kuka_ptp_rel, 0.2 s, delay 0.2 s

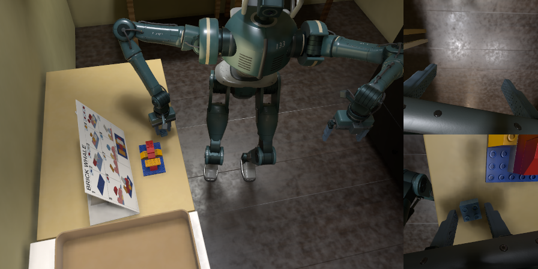R joints 16 101 -66 131 -119 47 20, 214 -402 31, 1 0 -100, 41 -91 1, 46. L joints 120 46 -104 92 110 -97 44, 477 246 351, 0 0 -100, 0 100 0, 110. Torso joints 354. Base. Camera 1158 -295 1292, -59 5 -81, 2 100 4

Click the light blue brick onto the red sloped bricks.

R: PTP_REL {A1 0.00, A2 0.00, A3 0.00, A4 -0.03, A5 0.04, A6 -0.02, A7 -0.05}
